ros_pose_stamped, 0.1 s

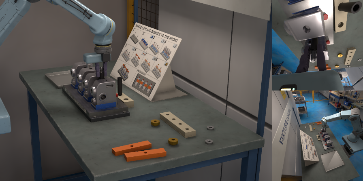R 553 -202 157, 0 0 -100, 100 -1 0, 18. Base. Camera -64 -1854 707, 40 86 -33, 91 -42 0
pose: {position: {x: 0.5527, y: -0.2024, z: 0.1565}, orientation: {x: -0.709, y: -0.705, z: -0.002, w: 0.000}}
gripper: {position: 0.0185}
base: {forward: 0.0000, left: 0.0000, turn_left: 0.000}

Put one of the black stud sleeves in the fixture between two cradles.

pose: {position: {x: 0.5527, y: -0.2024, z: 0.1403}, orientation: {x: -0.709, y: -0.705, z: -0.002, w: 0.000}}
gripper: {position: 0.0000}
base: {forward: 0.0000, left: -0.0001, turn_left: 0.000}
